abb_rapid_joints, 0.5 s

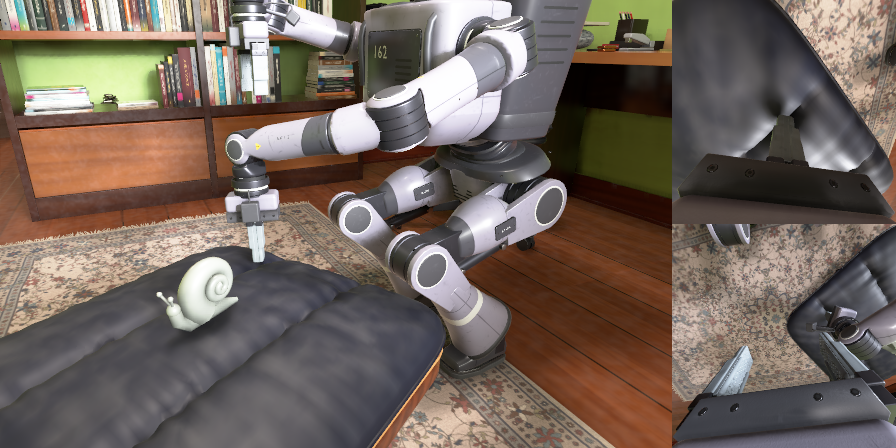R joints 106 12 -86 80 -76 100 -110, 450 -37 727, 0 0 -100, 0 100 0, 94. L joints 70 18 -90 69 73 -82 121, 505 128 427, -2 8 -100, -93 37 5, 0. Torso joints 19. Camera 701 935 806, -38 -85 -36, -91 41 0
T_ROB_R: MoveAbsJ [105.8,12.5,-85.8,80.3,-75.9,99.9,-110.3], vmax, fine, tool0;
T_ROB_R: g_MoveTo 94.0;
T_ROB_L: MoveAbsJ [70.3,17.6,-89.9,68.5,72.5,-82.0,121.1], vmax, fine, tool0;
T_ROB_L: g_MoveTo 0.0;
Set_torso [19.0];

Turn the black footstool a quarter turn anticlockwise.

T_ROB_R: MoveAbsJ [105.9,12.4,-85.7,80.2,-75.8,100.0,-110.4], vmax, fine, tool0;
T_ROB_L: MoveAbsJ [77.7,27.6,-86.6,88.0,78.0,-91.0,128.5], vmax, fine, tool0;
T_ROB_L: g_MoveTo 73.2;
